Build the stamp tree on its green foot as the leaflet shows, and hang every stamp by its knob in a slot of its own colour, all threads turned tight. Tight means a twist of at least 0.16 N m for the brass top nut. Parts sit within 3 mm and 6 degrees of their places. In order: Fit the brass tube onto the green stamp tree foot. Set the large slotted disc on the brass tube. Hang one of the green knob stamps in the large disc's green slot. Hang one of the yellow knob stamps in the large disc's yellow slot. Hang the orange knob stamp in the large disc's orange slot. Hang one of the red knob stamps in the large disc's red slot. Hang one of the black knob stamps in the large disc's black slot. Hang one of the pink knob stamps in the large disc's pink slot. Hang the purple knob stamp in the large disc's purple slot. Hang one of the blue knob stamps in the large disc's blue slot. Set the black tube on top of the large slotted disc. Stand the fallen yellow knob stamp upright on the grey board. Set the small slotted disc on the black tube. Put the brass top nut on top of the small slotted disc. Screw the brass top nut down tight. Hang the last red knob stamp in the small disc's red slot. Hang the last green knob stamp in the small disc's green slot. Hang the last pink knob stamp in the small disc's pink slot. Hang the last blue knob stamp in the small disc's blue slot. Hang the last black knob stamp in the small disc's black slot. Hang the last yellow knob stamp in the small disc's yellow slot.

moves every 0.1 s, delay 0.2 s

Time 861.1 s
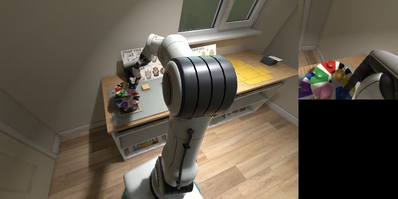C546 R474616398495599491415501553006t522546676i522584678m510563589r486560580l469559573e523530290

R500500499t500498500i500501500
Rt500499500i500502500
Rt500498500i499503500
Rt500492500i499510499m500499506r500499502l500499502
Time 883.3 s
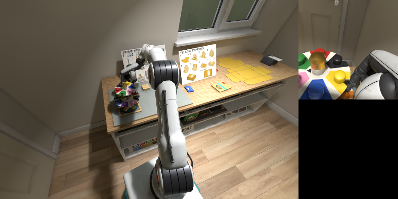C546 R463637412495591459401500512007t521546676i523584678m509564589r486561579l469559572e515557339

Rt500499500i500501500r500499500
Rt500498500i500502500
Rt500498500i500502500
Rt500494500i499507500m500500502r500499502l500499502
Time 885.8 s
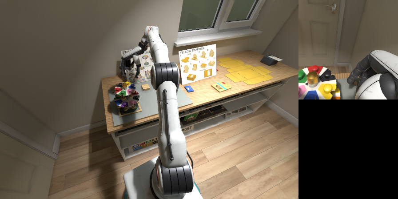C546 R468613420495591460401500512045t521520676i521613678m509562606r486557593l469555585e517562343

R507473498
R504484498499500500500
R501494498
hold
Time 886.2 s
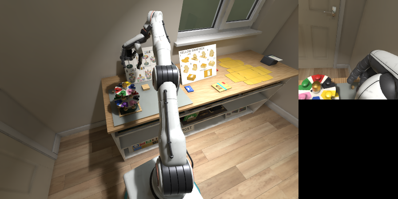C546 R473594420495592460401500512046t521520676i521613678m509562606r486557593l469555585e519567347

hold
hold
hold
hold
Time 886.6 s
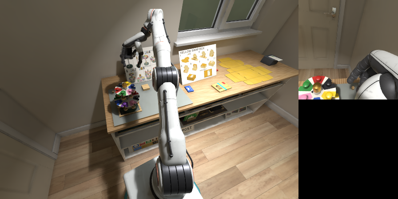C546 R473593420495591459401500513046t521520676i521613678m509562606r486557593l469555585e519569348

hold
hold
hold
hold
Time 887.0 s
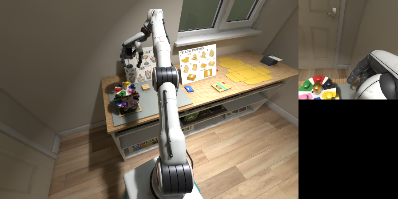C546 R473593420495591459401500512046t521520676i521613678m509562606r486557593l469555585e519569348

hold
hold
hold
hold
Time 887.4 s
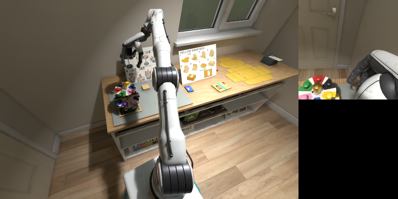C546 R473593420495591459401500512046t521520676i521613678m509562606r486557593l469555585e519569348

done
